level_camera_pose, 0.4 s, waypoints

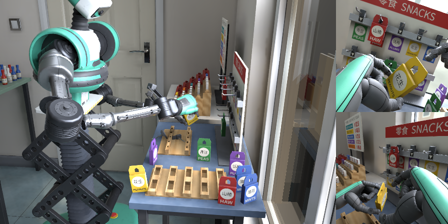R 68 404 1173, 3 65 76, 82 -45 35, 42, tips 15 7 124, 15 86 125, 6 44 74, -10 40 65, -22 40 58. L 100 470 1247, 53 37 -76, -82 44 -36, 30, tips 15 -16 124, 15 -77 125, 6 -45 63, -10 -42 57, -22 -42 51. Base. Camera 583, 0 33 94, 100 0 0
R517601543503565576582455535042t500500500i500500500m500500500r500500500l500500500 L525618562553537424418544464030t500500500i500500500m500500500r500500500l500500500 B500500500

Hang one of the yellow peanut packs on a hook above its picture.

R517601543504565576582455535043t500501500r500500501l501500501 L544617581571536440431523432015t501485498i501514498r500501500
